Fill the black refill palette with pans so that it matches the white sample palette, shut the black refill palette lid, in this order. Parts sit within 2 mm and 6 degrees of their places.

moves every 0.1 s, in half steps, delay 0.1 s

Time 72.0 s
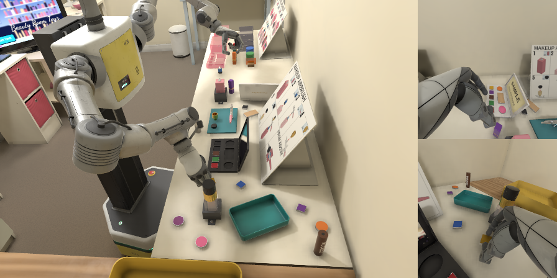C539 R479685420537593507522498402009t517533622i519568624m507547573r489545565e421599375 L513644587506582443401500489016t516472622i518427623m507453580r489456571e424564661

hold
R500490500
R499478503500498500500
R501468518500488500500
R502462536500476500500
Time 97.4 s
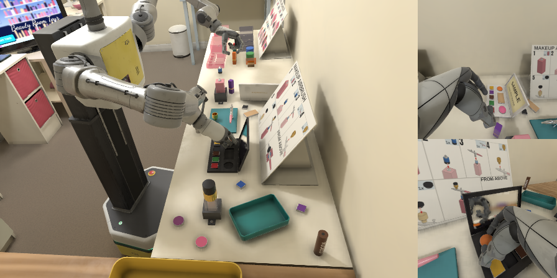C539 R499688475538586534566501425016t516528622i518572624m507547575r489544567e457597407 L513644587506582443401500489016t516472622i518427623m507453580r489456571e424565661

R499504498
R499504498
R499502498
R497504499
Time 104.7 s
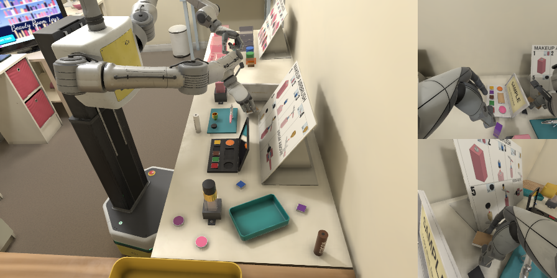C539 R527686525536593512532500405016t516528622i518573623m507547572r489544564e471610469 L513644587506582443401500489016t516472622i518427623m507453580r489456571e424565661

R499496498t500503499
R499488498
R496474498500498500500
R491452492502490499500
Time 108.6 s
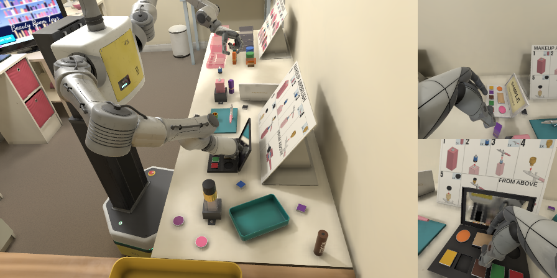C539 R498688459505586550599503485016t516527622i518572624m507547573r489544565e430593380 L513644587506582443401500489016t516472622i518427623m507453580r489456571e424564661

R497506499e503508501
Re503504501
R497502499
hold
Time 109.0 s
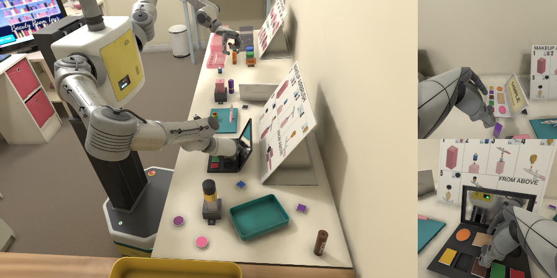C539 R497689459505586551599503485016t516527622i518572623m507547573r489544565e429595380 L513644587506582443401500489016t516472622i518427623m507453580r489456571e424564661

hold
hold
hold
hold
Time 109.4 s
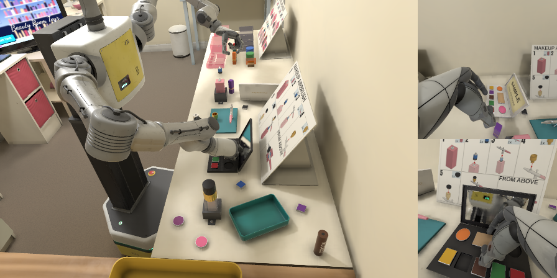C539 R497690459505586551599503485016t516527622i518572623m507547573r489544565e429595380 L513644587506582443401500489016t516472622i518427623m507453580r489456571e424565661

R497500499t499503499i500498499
Rt500501500i500499500
Rt500499500i500501500
hold
Rt500498500i500501500
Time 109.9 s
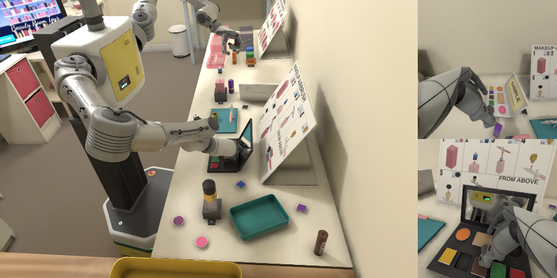C539 R497690459505586551599503485016t516527622i518573624m507547573r489544565e429595380 L513644587506582443401500489016t516472622i518427623m507453580r489456571e424564661

Rt500498500i500502500
Rt499496500i499504500
Rt500498500i500505500
hold
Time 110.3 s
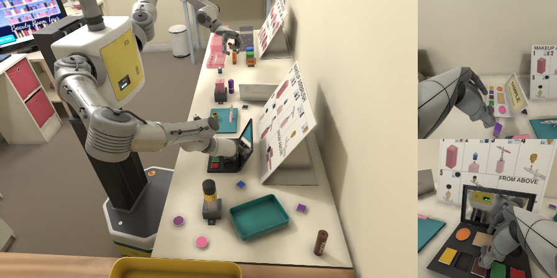C539 R497690459505586551599503485019t515525622i518574623m507547573r489544565e429595380 L513644587506582443401500489016t516472622i518427623m507453580r489456571e424564661

Ri500503500
hold
R495490496
R491480492500502500500t500498500i499503500
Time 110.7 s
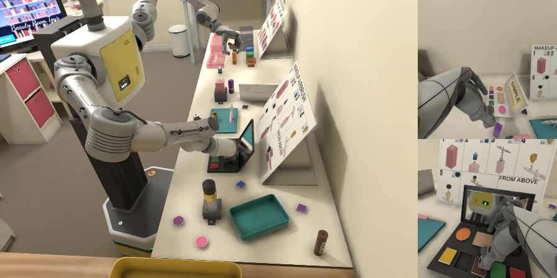C539 R497690459505586551599503485022t515524622i517578623m507547573r489544565e429595380 L513644587506582443401500489016t516472622i518427623m507453580r489456571e424564661

R483460482500506500500t499496500i499503500m500500504r500499503
R474442471500512500500i499502500m500500505r500499505e459460477
R465430456499522498500t500498500m500500505e442454471
R458426443499530498500m500500504r500500503e425456467
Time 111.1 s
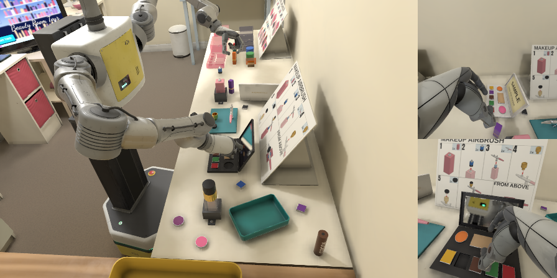C539 R495682455508586550598503480027t515521622i517581623m507547576r489543568e424590376 L513644587506582443401500489016t516472622i518427623m507453580r489456571e424564661

R455426434500534500500e418456471
R455430427501534502500r500500501e413450474
R457438421500534500500e412454479
R456444417498534501500
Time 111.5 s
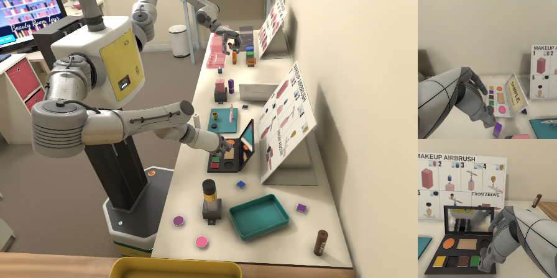C539 R486667442520586547591502458027t515521622i516581623m507547580r489543571e406580370 L513644587506582443401500489016t516472622i518427623m507453580r489456571e424565661

R456448412498534501500
R458452411500534500500
R459458408500534500500
R461464405498534501500
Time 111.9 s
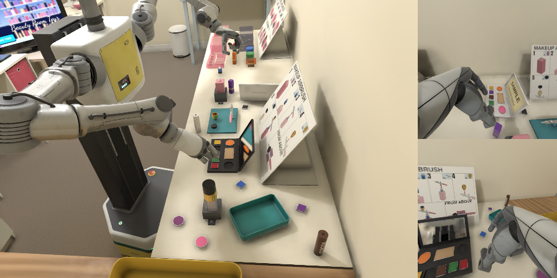C539 R478656423531586540577501436027t515521622i516581623m507547580r489543571e386573367 L513644587506582443401500489016t516472622i518427623m507453580r489456571e424565661

R462474402498534501500
R464484398500536500500
R467498399500536500500
R471512399498534501500
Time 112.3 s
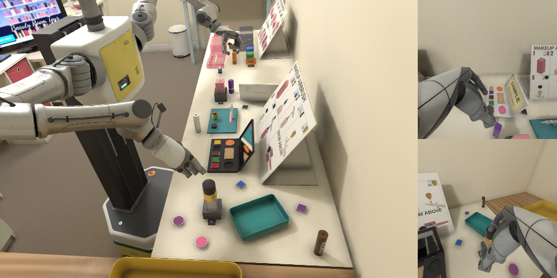C539 R471650402540586531558502419027t515521622i516581623m507547580r489543571e368569368 L513644587506582443401500489016t516472622i518427623m507453580r489456571e424565661

R479532404498534501500
R486550411498534501500e516508495
R495570424498536501500e547516489
R504580435497536499500
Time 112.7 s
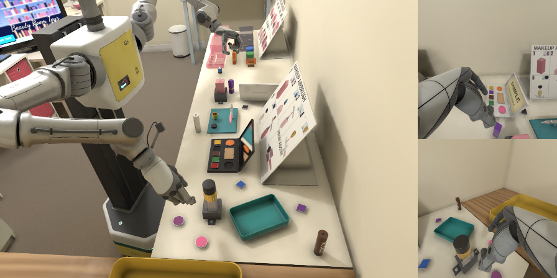C539 R467657381546587520536502407027t515521622i516581623m507547580r489543571e364570368 L513644587506582443401500489016t516472622i518427623m507453580r489456571e424565661

R509590448497534499500
R515592459497534499500
R516582472498528501500
R513564483498520501500
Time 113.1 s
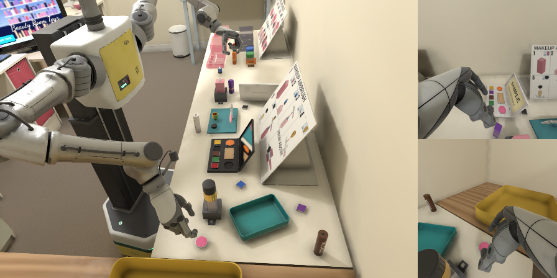C539 R469675368550587507512501401027t515521622i516581623m507547580r489543571e377578365 L513644587506582443401500489016t516472622i518427623m507453580r489456571e424564661

R508544491497512499500e548528500
R505528497
R502512499
hold
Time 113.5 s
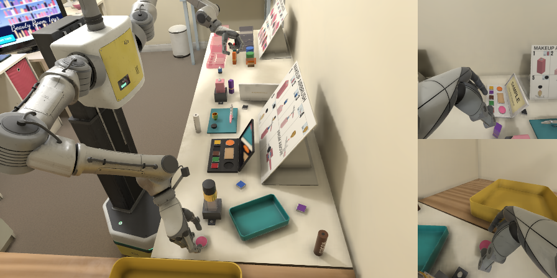C539 R471685365550587502503500400027t515521622i516581623m507547580r489543571e387585365 L513644587506582443401500489016t516472622i518427623m507453580r489456571e424564661

hold
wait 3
R501498502
hold
hold
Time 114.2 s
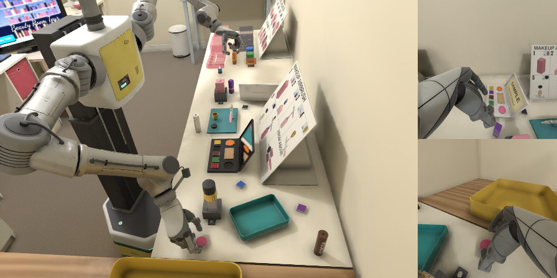C539 R472686365550587501503500400027t515521622i516581623m507547580r489543571e387585365 L513644587506582443401500489016t516472622i518427623m507453580r489456571e424564661

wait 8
R498506501 L499498503
R497514502
R496520500
R496520500
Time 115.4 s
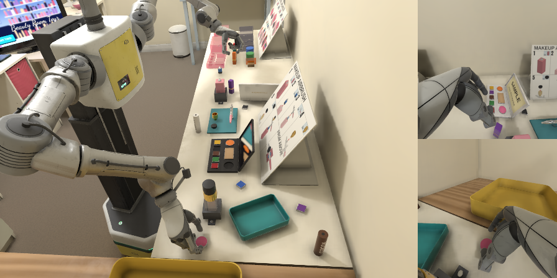C539 R472687365550587501503500400027t515521622i516581623m507547580r489543571e388586365 L513644587506582443401500489016t516472622i518427623m507453580r489456571e424564661

R497516502
R498512501
hold
R498500501
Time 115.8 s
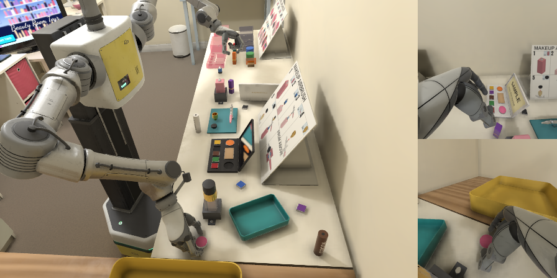C539 R471691365550587501503500400027t515521622i516581623m507547580r489543571e389588365 L513644587506582443401500489016t516472622i518427623m507453580r489456571e424564661

Rt500501500i500498500
Rt501505500i501495500
hold
Ri501495500
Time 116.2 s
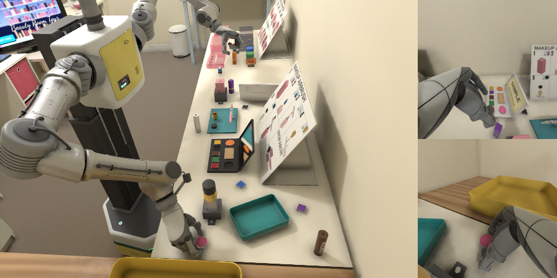C539 R471692365550587501503500400023t515523622i517578623m507547580r489543571e390589365 L513644587506582443401500489016t516472622i518427623m507453580r489456571e424564661

Rt501504500i501495500
Rt501504500i500495500
Rt501505500i500495500
Rt500501499i500499499
Rt500501499i500498499m500500498r500500498
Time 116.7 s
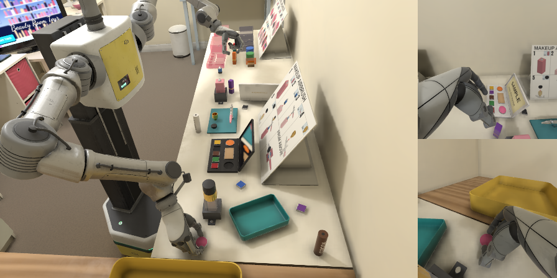C539 R471691365550587501503500400016t516527623i517573624m507547580r489543571e390588365 L513644587506582443401500489016t516472622i518427623m507453580r489456571e424564661

R497496499m500500497r500500497 L497500499
R497490499t500503500i500497500m500500497
R498480501t500503500m500500497r500501498
R498474501t500503500r500501498
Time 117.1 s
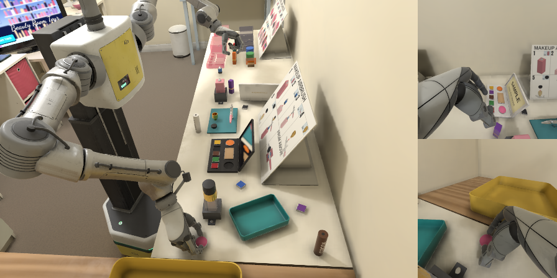C539 R471690365550587501503500400016t516528622i518572624m507547577r489543568e389588365 L513644587506582443401500489016t516472622i518427623m507453580r489456571e424564661

R497474499m500500498
R499478498
R500486500 L498498501
Ri501497499
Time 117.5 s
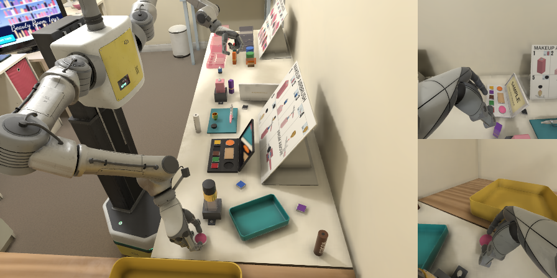C539 R471685365550587501503500400016t516528622i518572624m507547575r489544566e387585365 L513644587506582443401500489016t516472622i518427623m507453580r489456571e424564661

hold
hold
R495490503
R491476505
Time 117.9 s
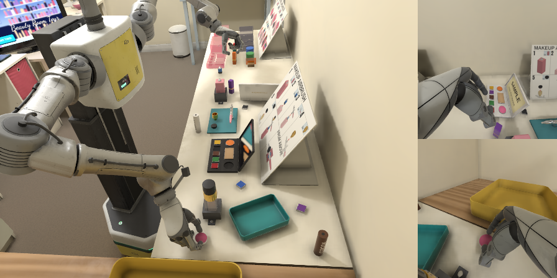C539 R471685365550587501503500400015t516528622i518572624m507547575r489544566e387585365 L513644587506582443401500489016t516472622i518427623m507453580r489456571e424564661

R484452509
R479432515
R477414525502498499500
R476404535502496499500
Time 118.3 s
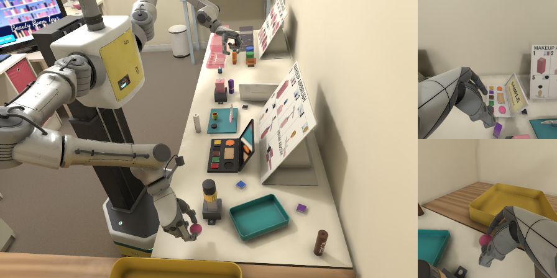C539 R468674368550587501503500400015t516528622i518572624m507547575r489544566e381580365 L513644587506582443401500489016t516472622i518427623m507453580r489456571e424564661

R479400547500494500500
R485406557499494498500
R496422574501494497500
R507440588502494499500e528482505
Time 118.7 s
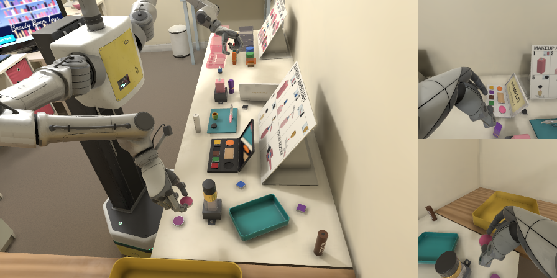C539 R464654378551586503506500400015t516528622i518572624m507547575r489544566e370572367 L513644587506582443401500489016t516472622i518427623m507453580r489456571e424564661

R519464600502494499500e569490504
R529486606501494497500
R538508605501494497500
R544526599501494497500
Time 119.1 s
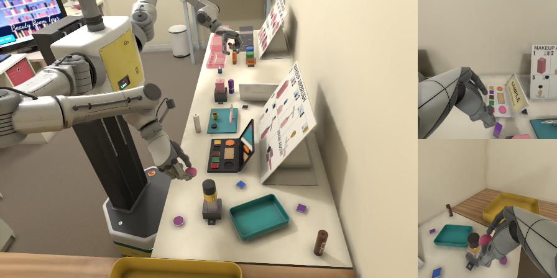C539 R469648399552585505510500400015t516528622i518572624m507547575r489544566e382570367 L513644587506582443401500489016t516472622i518427623m507453580r489456571e424565661

R548540595
R548550588501496497500e638544531
R548556583501494497500e627550540
R547562577501494497500e615556547
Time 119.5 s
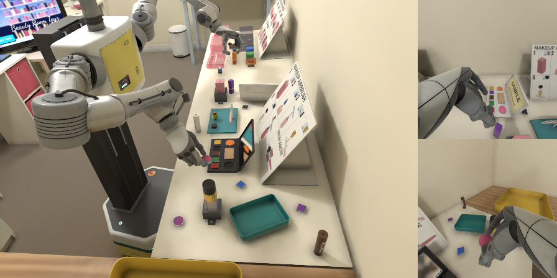C539 R479657419553584507513500401015t516528622i518572624m507547575r489544566e411577372 L513644587506582443401500489016t516472622i518427623m507453580r489456571e424565661

R545568573501494497500e604564551
R545570569501494497500e586570549
R541576562501494497500
R537578552501494497500
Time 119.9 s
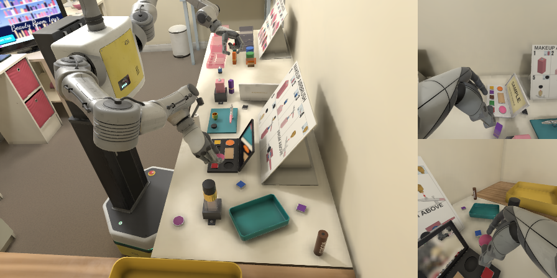C539 R489672435554584510517500402015t516528622i518572624m507547575r489544566e433590383 L513644587506582443401500489016t516472622i518427623m507453580r489456571e424564661

R528568537
R517554522
R508536509
R504520502
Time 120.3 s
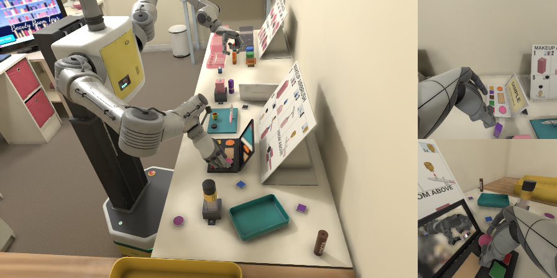C539 R495686442555583511519500402015t516528622i518572624m507547575r489544566e442604391 L513644587506582443401500489016t516472622i518427623m507453580r489456571e424564661

R500508500500498500500
hold
R499498498
hold
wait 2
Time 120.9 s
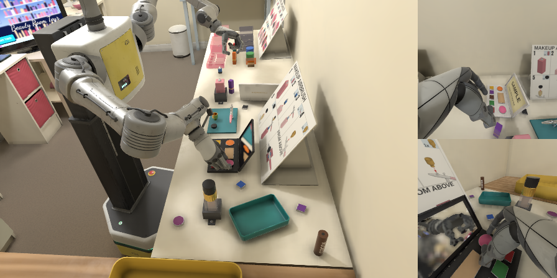C539 R496688443554583511520500402015t516528622i518572624m507547575r489544566e443606392 L513644587506582443401500489016t516472622i518427623m507453580r489456571e424565661

hold
R496498498
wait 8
L496496498
hold
hold
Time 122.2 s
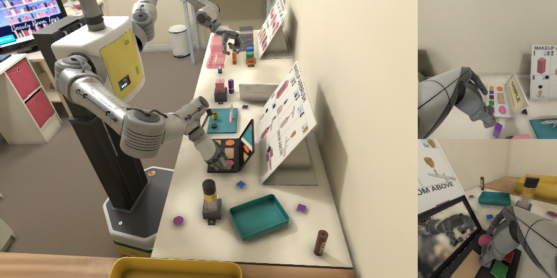C539 R496687443554583511520500402015t516528622i518572624m507547575r489544566e443606391 L513644587506582443401500489016t516472622i518427623m507453580r489456571e424564661

hold
R496502498502500496500
R495504499503502494500
R495506499
R496504500499500498500
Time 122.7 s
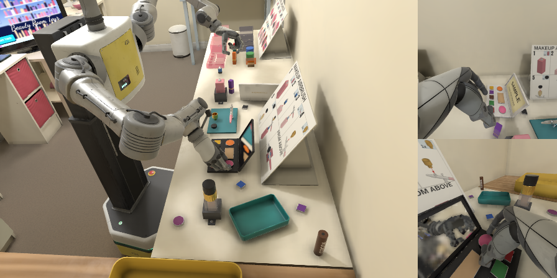C539 R495688443557582512519501402015t516528622i518572624m507547575r489544566e442607391 L513644587506582443401500489016t516472622i518427623m507453580r489456571e424564661

R497504499
R497504499
R499506498
hold
